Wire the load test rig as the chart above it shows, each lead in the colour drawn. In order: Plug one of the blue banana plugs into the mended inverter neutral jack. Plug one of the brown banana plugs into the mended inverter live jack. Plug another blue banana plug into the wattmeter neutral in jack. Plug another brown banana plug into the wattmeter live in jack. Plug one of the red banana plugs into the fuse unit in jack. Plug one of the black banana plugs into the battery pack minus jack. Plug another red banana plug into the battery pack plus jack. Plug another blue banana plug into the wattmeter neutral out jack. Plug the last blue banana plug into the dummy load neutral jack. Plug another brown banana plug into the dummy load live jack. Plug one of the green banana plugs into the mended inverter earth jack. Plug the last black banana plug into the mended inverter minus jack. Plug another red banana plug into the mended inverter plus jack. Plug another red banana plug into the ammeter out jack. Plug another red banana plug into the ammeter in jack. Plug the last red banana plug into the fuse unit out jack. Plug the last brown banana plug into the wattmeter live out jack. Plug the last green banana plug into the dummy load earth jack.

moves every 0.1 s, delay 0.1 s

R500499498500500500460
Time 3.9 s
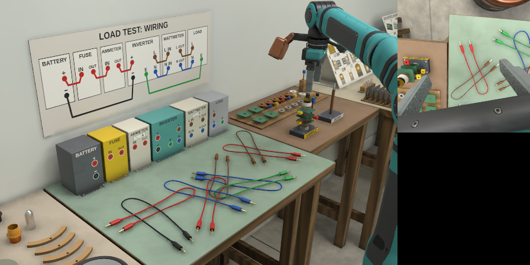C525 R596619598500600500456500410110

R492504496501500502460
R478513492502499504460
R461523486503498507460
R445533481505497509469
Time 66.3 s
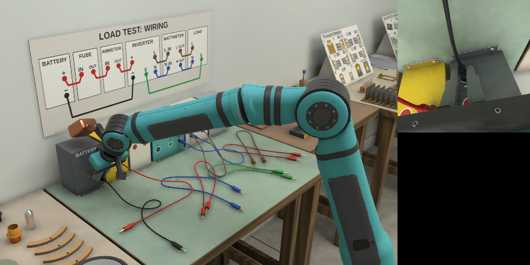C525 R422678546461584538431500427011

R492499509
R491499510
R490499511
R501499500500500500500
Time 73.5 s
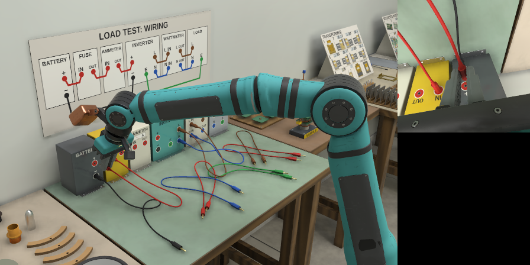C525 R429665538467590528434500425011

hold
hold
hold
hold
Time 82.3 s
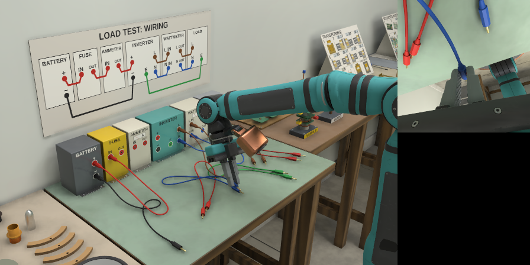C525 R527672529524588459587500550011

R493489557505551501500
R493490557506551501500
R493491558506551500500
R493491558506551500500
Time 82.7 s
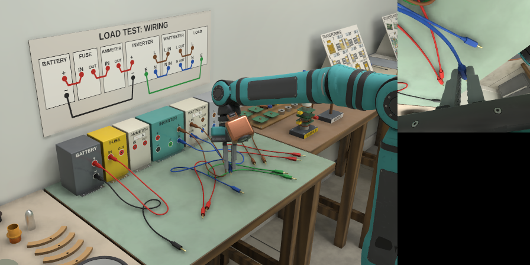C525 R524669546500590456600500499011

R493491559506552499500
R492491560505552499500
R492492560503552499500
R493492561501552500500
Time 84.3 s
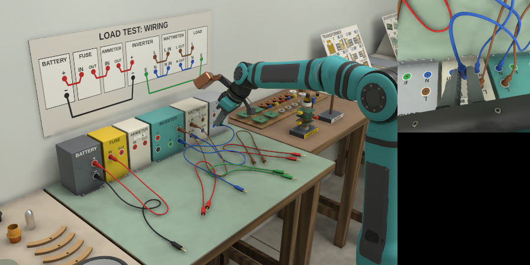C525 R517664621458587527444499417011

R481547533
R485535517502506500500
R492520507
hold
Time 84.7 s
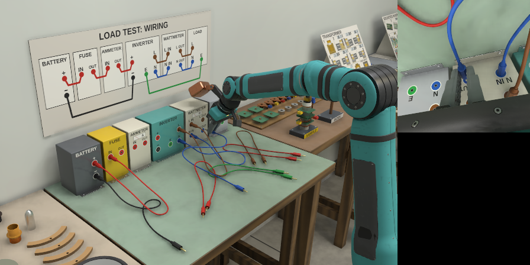C525 R511677631463586535431500428011

hold
R500500499
hold
hold
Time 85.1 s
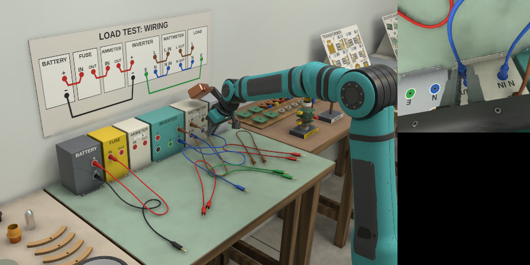C525 R511679632463586536431500428011

hold
R500498498
hold
hold
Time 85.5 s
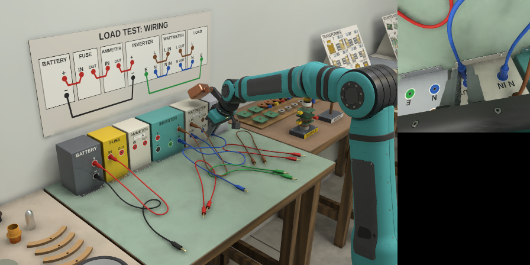C525 R511679632463586536431500428011

R499498499
R497498501
R496498502
R495498503
R495498504
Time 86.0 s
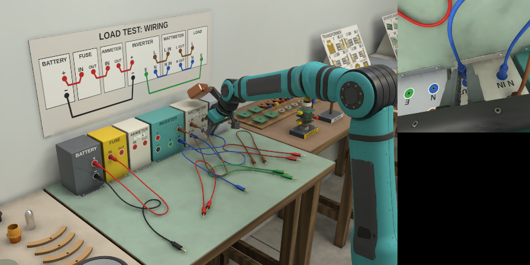C525 R510679632463586536431500428011

R494497504
R494498505
R494498505
R493498505
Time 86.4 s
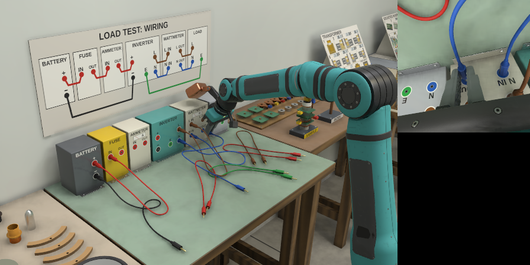C525 R509679634463586536431500428011

R493498505
R493498505
R493498505
R492498506
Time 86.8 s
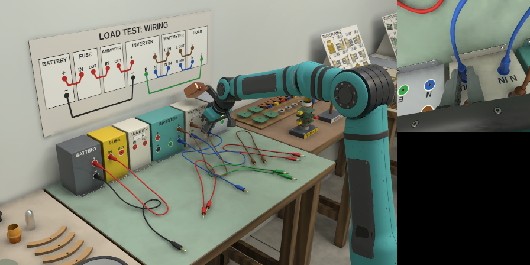C525 R507678635464586535431500428011

R491498507
R490498508
R490498508
R500498499501500501500
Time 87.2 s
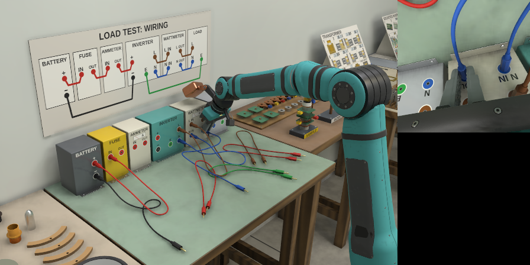C525 R506679636464587534431500428011

hold
hold
hold
hold
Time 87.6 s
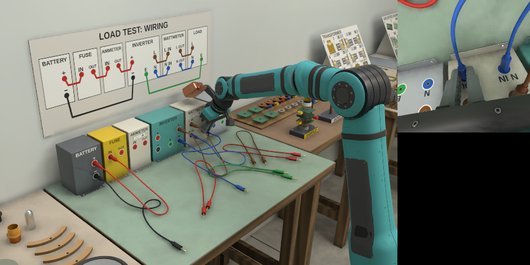C525 R506679636464587535431500428011

R499498499
R501498499500500500500
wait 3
R501498498500500500513
hold
hold
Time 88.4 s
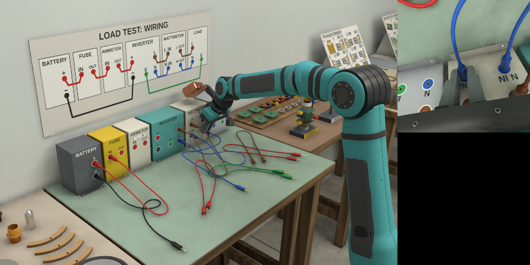C525 R506679636464587534431500428023

hold
R500497499501500500507
R504483495502500501500
R509465489
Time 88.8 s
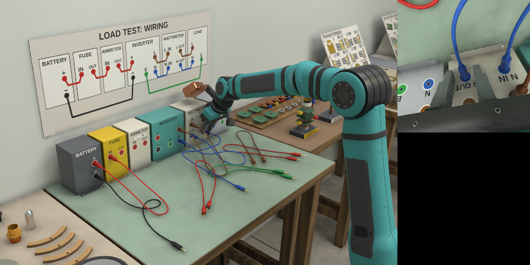C525 R506678636464587534431500428031

R517449477501507501500
R522442467500516501500
R522456461499528500500
R519475459498536499500
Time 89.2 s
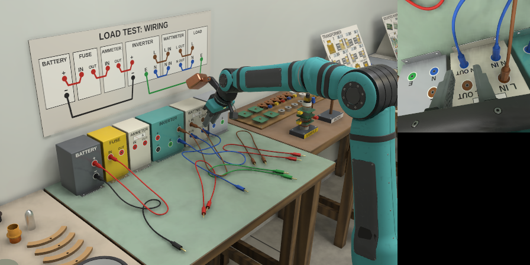C525 R510667631465586537427500432031

R516492458496543498500
R514501457495547497500
R514503455494551498500
R515504453493552498500
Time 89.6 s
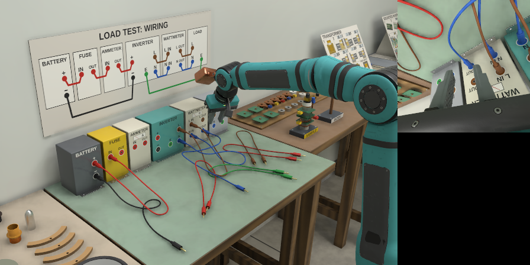C525 R515661619483588544406499466031

R515504452493553499500
R516504451494553500500
R515505450496553500500
R515506449497553500500
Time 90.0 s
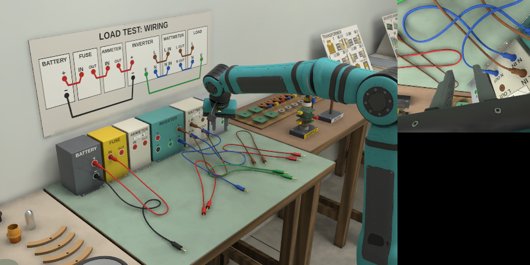C525 R520663605508591540402499520031

R515507448499553500500
R514508447500553498500
R514508447502553496500
R513509447502553494500
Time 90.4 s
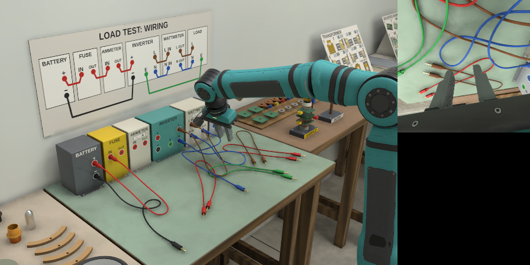C525 R524665590526592529427499568031

R513510446502553493500
R512510445501553493500
R513513441500553493500
R513516435499552493500
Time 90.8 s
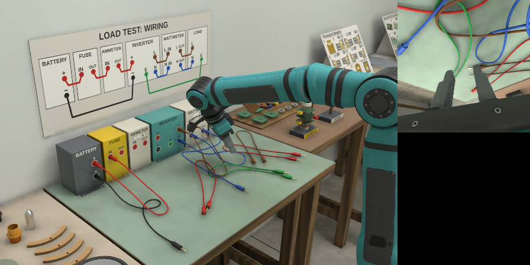C525 R528668574543589512474499597031

R514519432498549494500
R513521433498543496500
R511518446498532498500
R507511465498520499500
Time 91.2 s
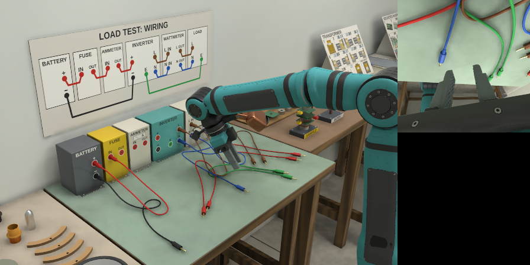C525 R532674555549586488525499597031

hold
hold
hold
hold
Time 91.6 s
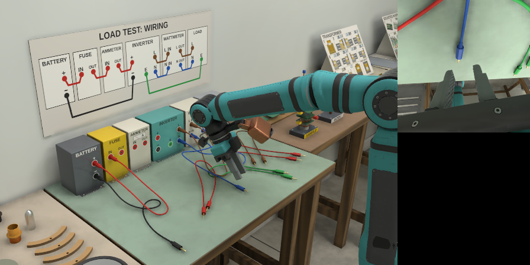C525 R534677546547586479542499591031

R501501499
R502510498499499500500
R503521497500498500500
R502528497
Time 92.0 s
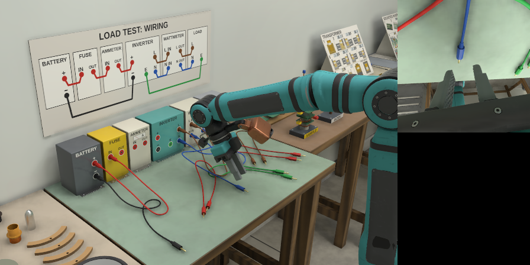C525 R534677546547586478542500591031

R502530498
R501522499
hold
hold
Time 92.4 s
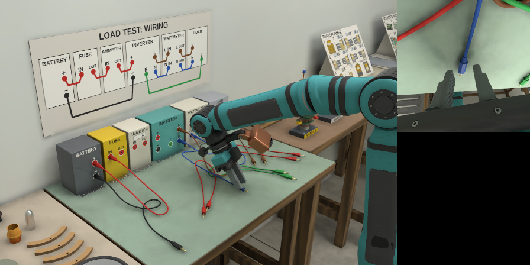C525 R535686546548585479540500592031

R501500499500500501469
hold
hold
hold
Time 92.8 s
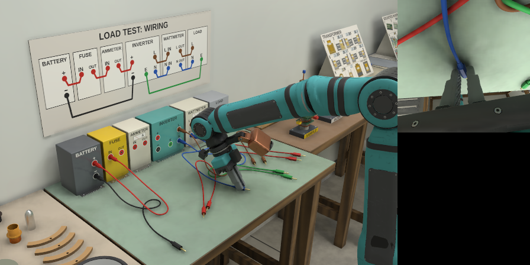C525 R535687546547586479540500592011

hold
hold
hold
hold
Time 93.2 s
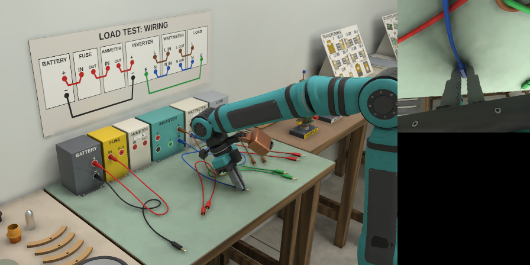C525 R535687546547586479540500592011

R500500499
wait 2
R500482499
R500462501500498500500
R501442510500491500500
R502434521500481500500
R501447536500469501500
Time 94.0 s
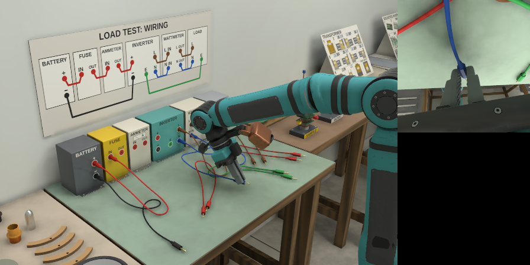C525 R535679546547586480538500592011

R501464548501459503500
R501481556501452505500
R501489559501449506500
R500492560500448507500
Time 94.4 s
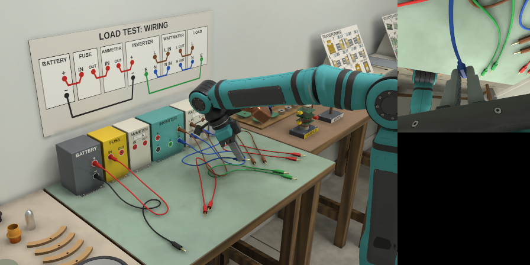C525 R534666559549587497503502600011

R500493560499448507500
R498493561499447507500
R498494561499447505500
R497494561499447504500
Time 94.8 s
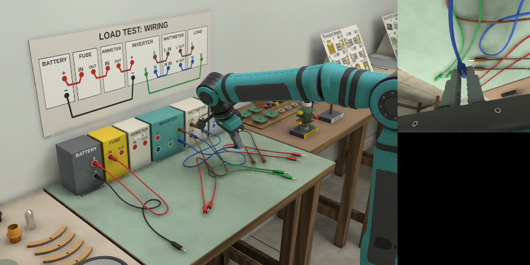C525 R534664577537591519451502587011

R497495560500447502500
R497496560502447501500
R497496559504447500500
R496497558507447499500
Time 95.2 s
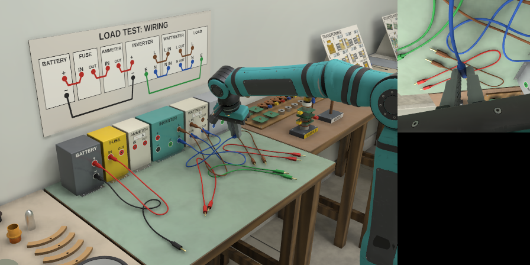C525 R533663595520592533413501549011

R496497557508448500500
R496498556509449501500
R497498555509450502500
R497497552509451502500
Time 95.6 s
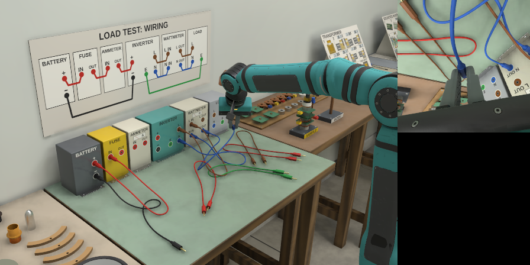C525 R531662612499590543400500496011

R498497550508453503500
R494507549506457503500
R489524551504461503500
R483540547502470502500
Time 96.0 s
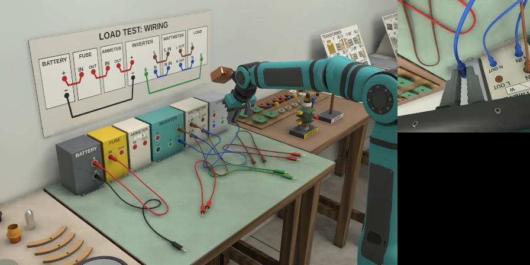C525 R530662628474586543414500448011

R481548538502481501500
R484541524
R490527512
R496512504
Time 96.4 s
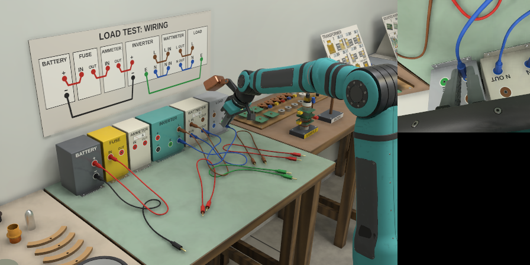C525 R525675641463585536430500428011

hold
hold
hold
hold
R500499500
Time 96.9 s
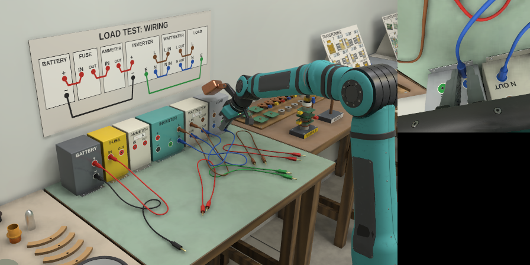C525 R524678642462585537431500428011

R498498501
R497498503
R495498504
R495499504
R495499505
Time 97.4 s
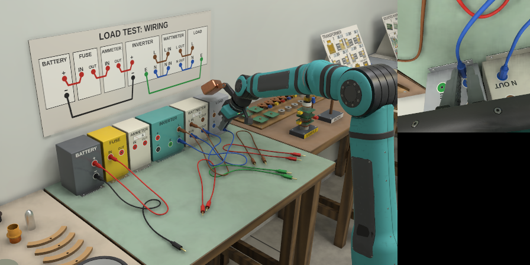C525 R523678643462585537431500428011

R495498505
R495498505
R494498505
R494498504
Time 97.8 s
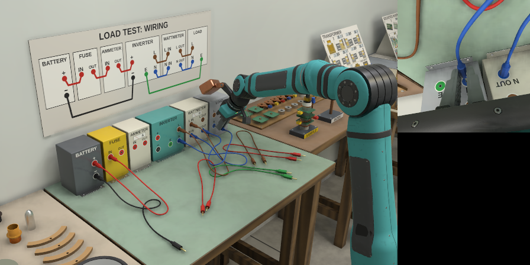C525 R521678645462585537431500428011

R494498504
R494498504
R494498505
R494498505
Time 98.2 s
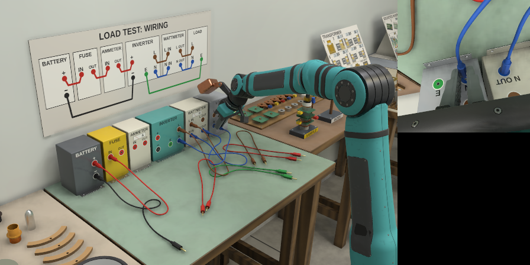C525 R519678646463585536431500428011

R493498506
R493498506
R493498506
R492499507
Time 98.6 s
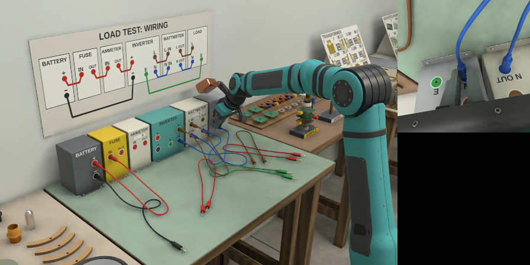C525 R518678647463586536431500428011

R491499508
R491499508
R490499509
R500499499501500501500
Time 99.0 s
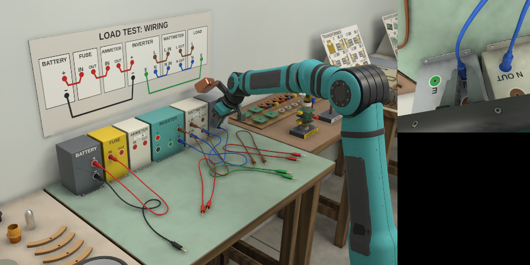C525 R517678648464586535431500428011

hold
hold
hold
hold
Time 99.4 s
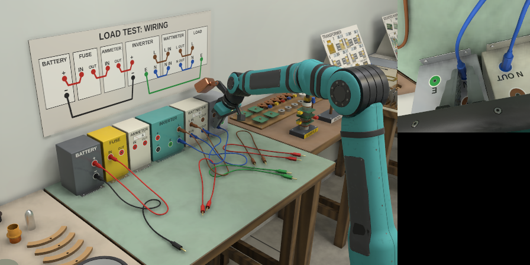C525 R517678648463586535431500428011

hold
R501498499
R501498499500500500500
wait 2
R501498498500500500513
hold
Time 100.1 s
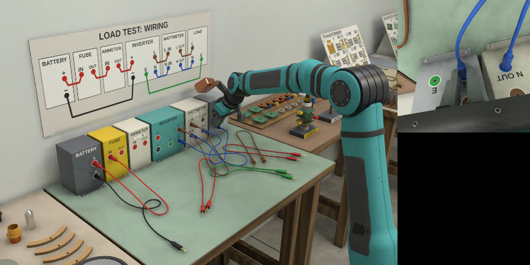C525 R517678648463586535431500428011

hold
hold
R500497499
R504485495501500501500
R509469489502499501500
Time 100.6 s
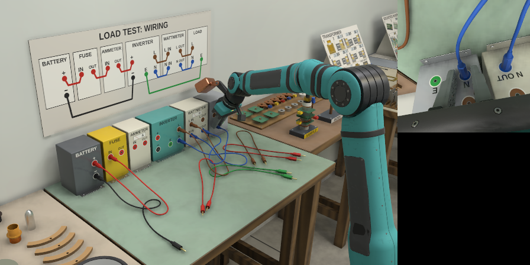C525 R517678648463586535431500428024

R517454480501493501500
R523447472500483500500
R525459468498471498500
R524477467497461496500
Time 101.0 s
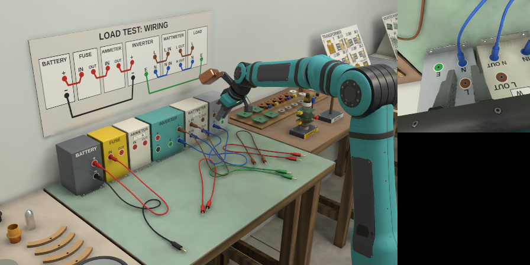C525 R522666643460586533438500422024

R521493467497454494500
R519502467497451493500
R519505467498449492500
R520506467499449492500
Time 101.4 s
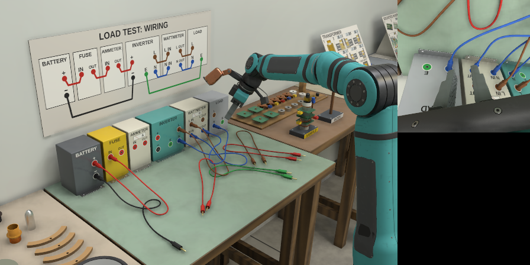C525 R528663633455589511479501402024

R521507467499448493500
R522507466500448494500
R522508466500448496500
R523509467500448498500
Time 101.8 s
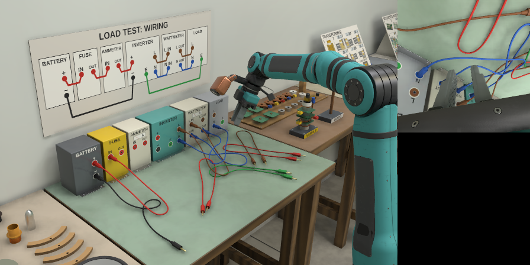C525 R535665624462592489532501405024

R523510467499448499500
R524510468497448500500
R526511467496448501500
R527512465496448501500
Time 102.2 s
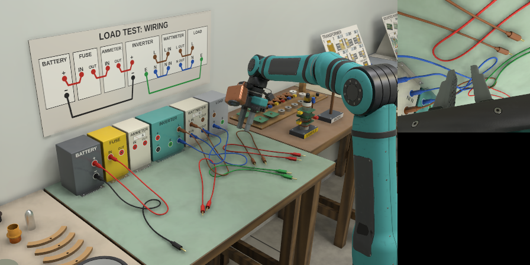C525 R541668614474592471576501435024

R531515461496448501500
R534517457497448500500
R535519456498452499500
R534519457499458499500
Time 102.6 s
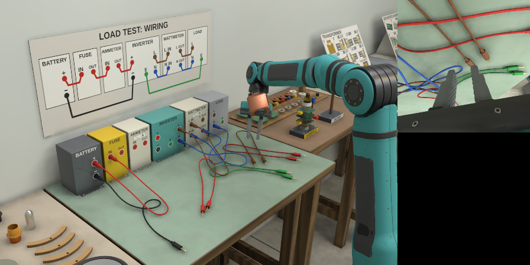C525 R551673603492591459599501484024

R526514467499470499500
hold
R508503491
hold
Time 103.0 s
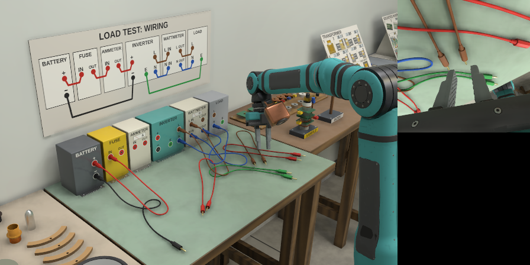C525 R558677594506591458599501515024

hold
hold
R501510499502501500500
R501521499504502500500
R501530499
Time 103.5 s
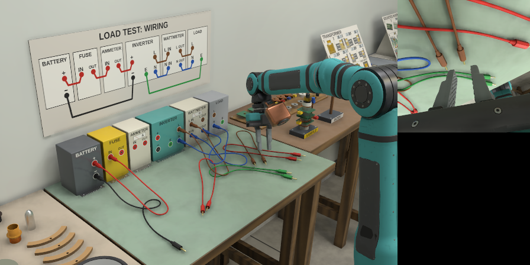C525 R559677593507590458599500516024

R500530499503502500500
R500522499
hold
hold
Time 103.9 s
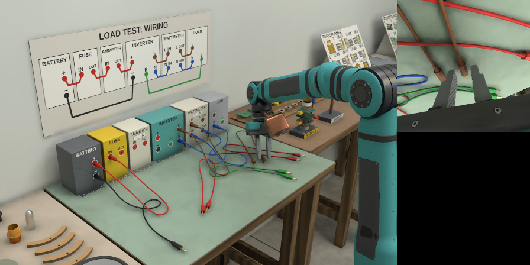C525 R559687593506592461599500514024

R501500499500500501476
hold
hold
hold
